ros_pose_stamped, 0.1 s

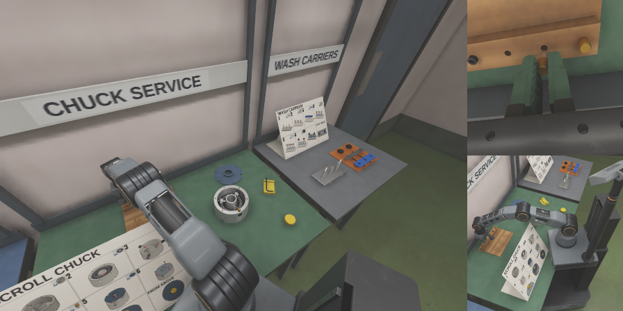R 658 -107 63, 0 -1 -100, 46 89 -1, 10. Base. Head -59 41. Camera -17 94 765, 39 -65 -65, -86 -51 0
pose: {position: {x: 0.6579, y: -0.1073, z: 0.0631}, orientation: {x: -0.234, y: -0.972, z: 0.005, w: 0.000}}
gripper: {position: 0.0103}
base: {forward: 0.0000, left: 0.0000, turn_left: 0.000}
head: {pan: -1.035, tilt: 0.713}

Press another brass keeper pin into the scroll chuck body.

pose: {position: {x: 0.6496, y: -0.1128, z: 0.0646}, orientation: {x: -0.234, y: -0.972, z: 0.005, w: 0.000}}
gripper: {position: 0.0000}
